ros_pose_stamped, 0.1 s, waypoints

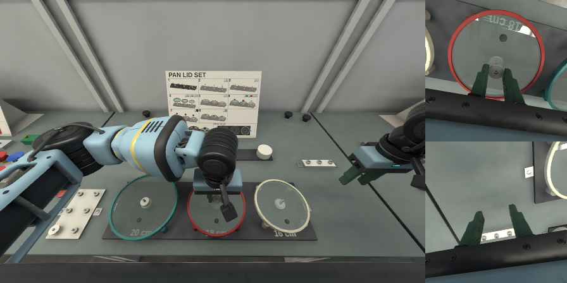R 382 -406 126, 0 0 -100, 1 100 0, 44. L 350 -12 82, 0 0 -100, 1 100 0, 25. Base. Head 0 46. Camera 180 0 495, 70 0 -72, 0 -100 0
right_pose: {position: {x: 0.3819, y: -0.4058, z: 0.1264}, orientation: {x: -0.004, y: -1.000, z: -0.001, w: 0.002}}
right_gripper: {position: 0.0444}
left_pose: {position: {x: 0.3496, y: -0.0120, z: 0.0824}, orientation: {x: -0.004, y: -1.000, z: 0.001, w: 0.002}}
left_gripper: {position: 0.0249}
base: {forward: 0.0000, left: 0.0000, turn_left: 0.000}
head: {pan: -0.001, tilt: 0.802}

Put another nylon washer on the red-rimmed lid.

right_pose: {position: {x: 0.3814, y: -0.4051, z: 0.1263}, orientation: {x: -0.004, y: -1.000, z: -0.001, w: 0.002}}
left_pose: {position: {x: 0.3496, y: -0.0125, z: 0.0795}, orientation: {x: -0.003, y: -1.000, z: 0.007, w: 0.000}}
left_gripper: {position: 0.0000}
base: {forward: 0.0000, left: 0.0004, turn_left: 0.000}
head: {pan: 0.004, tilt: 0.796}
